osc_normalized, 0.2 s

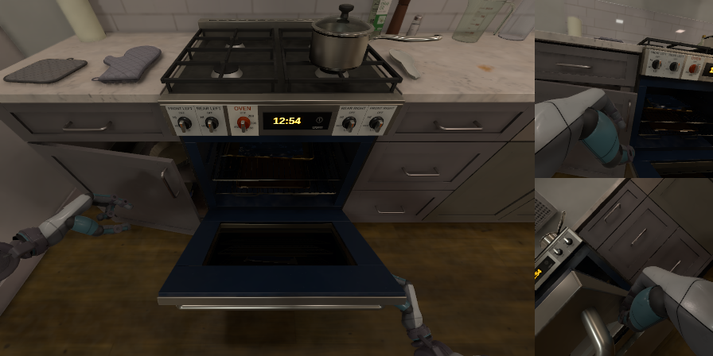R 480 -375 432, 59 80 -9, 80 -58 16, 0, tips 21 52 153, 25 68 155, 9 55 82. L 577 416 685, 30 -61 -73, -95 -19 -23, 23, tips 21 -28 153, 22 -88 155, 9 -54 93. Base. Head 0 49. Camera 260 -1 1214, 66 0 -75, 0 -100 0

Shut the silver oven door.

[0.150, -0.005, 0.225, -0.056, -0.066, -0.079, 1.00, 0.000, 0.000, 0.000, 0.000, 0.000, 0.000, 0.000, 0.000, 0.000, 0.000, 0.000, 0.000, 0.000, 0.000, 0.000, 0.62, 0.000, 0.000, 0.000, 0.000, 0.000, 0.000, 0.000, 0.000, 0.000, -0.002, 0.000, -0.001, 0.000, 0.000]
